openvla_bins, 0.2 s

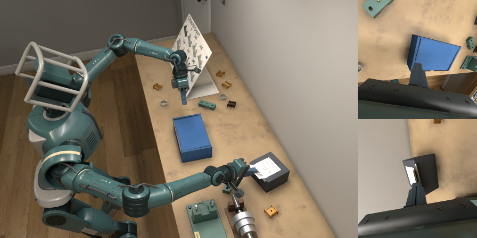R 292 206 1358, 81 2 59, -36 81 47, 0. L 25 -79 1598, 13 91 40, 15 38 -91, 0. Base. Camera 1203, -7 -72 -69

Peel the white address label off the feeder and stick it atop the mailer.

126 118 118 128 128 128 1 128 128 128 128 128 128 0 128 128 128
